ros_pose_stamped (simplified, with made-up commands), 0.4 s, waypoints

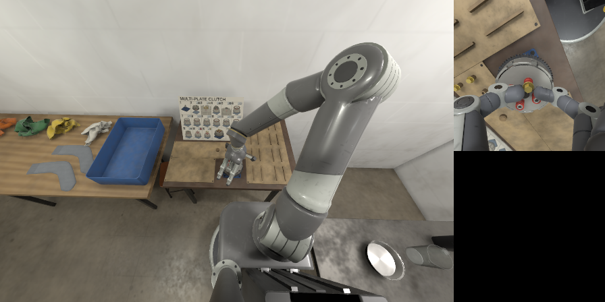R 418 120 112, 0 0 -100, -85 52 0, 13, tips 0 -20 158, 30 125 156, 0 17 160, -30 125 157. Camera 10 158 874, 55 1 -84, 3 -100 0
pose: {position: {x: 0.4183, y: 0.1202, z: 0.1124}, orientation: {x: 0.489, y: -0.872, z: -0.001, w: 0.000}}
gripper: {position: 0.0134}
thumb: {thumb_x: 0.0000, thumb_y: -0.0197, thumb_z: 0.1576}
index: {index_x: 0.0303, index_y: 0.1251, index_z: 0.1564}
middle: {middle_x: 0.0000, middle_y: 0.0170, middle_z: 0.1603}
ring: {ring_x: -0.0303, ring_y: 0.1249, ring_z: 0.1567}

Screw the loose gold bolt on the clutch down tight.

pose: {position: {x: 0.4182, y: 0.1204, z: 0.1124}, orientation: {x: 0.487, y: -0.873, z: -0.001, w: 0.000}}
gripper: {position: 0.0006}
thumb: {thumb_x: 0.0000, thumb_y: -0.0157, thumb_z: 0.1578}
index: {index_x: 0.0303, index_y: 0.1260, index_z: 0.1559}
middle: {middle_x: 0.0000, middle_y: 0.0086, middle_z: 0.1604}
ring: {ring_x: -0.0303, ring_y: 0.1245, ring_z: 0.1577}
